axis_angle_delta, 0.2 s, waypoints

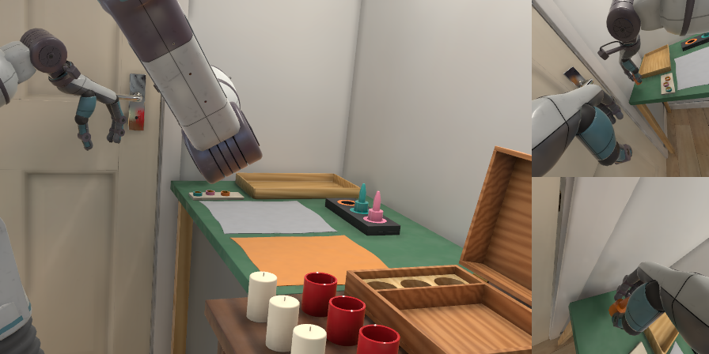R 688 229 876, 0 0 -100, 97 23 0, 22, tips 21 37 152, 34 80 154, 8 79 154. L 428 327 930, 14 2 -99, -99 -8 -14, 58, tips 22 -19 153, 30 -97 155, 6 -97 155. Base. Camera -432 -942 1198, 74 64 -22, 66 -74 8

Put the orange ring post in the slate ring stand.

right position: 0.7 -2.0 4.6; rotation: 0.36 -0.93 0.02 0.2; gripper: 0.7; thumb: 0.2 2.0 -0.6; index: -0.2 -1.2 -0.3; middle: 0.0 -0.8 -0.3
left position: 0.0 0.0 0.0; gripper: 5.8; thumb: 0.0 0.0 0.0; index: 0.0 0.0 0.0; middle: 0.0 0.1 0.0
base: 0.0 0.0 0.0
